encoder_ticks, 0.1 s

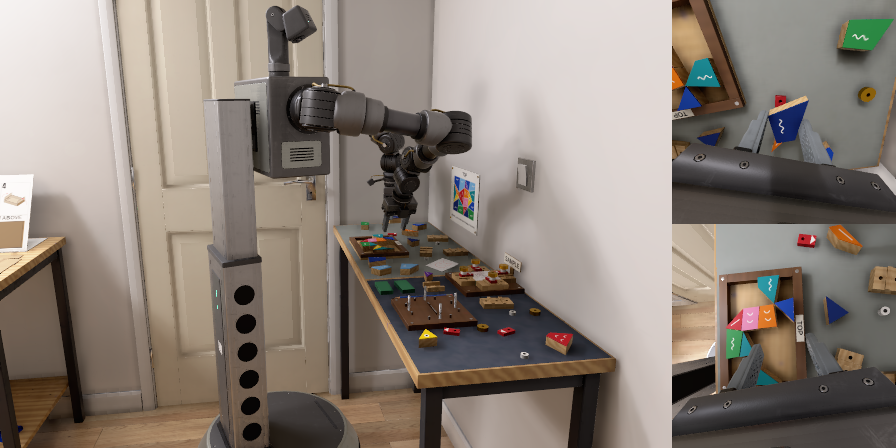R joints 81 15 -113 102 -38 -14 87, 463 13 89, 7 46 -89, 99 -14 0, 60. L joints 91 19 -124 80 -56 6 -69, 574 211 82, 0 0 -100, 67 75 0, 43. Torso joints 839. Base. Camera -476 -1504 527, 41 88 -23, 90 -43 -1
2972,2222,764,3209,1610,1891,3037,60,3080,2264,635,2955,1406,2121,1259,43,839,0,0,2048

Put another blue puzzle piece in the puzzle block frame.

2977,2315,758,3304,1594,1828,3091,60,3090,2253,630,3028,1412,2090,1218,38,840,0,0,2048
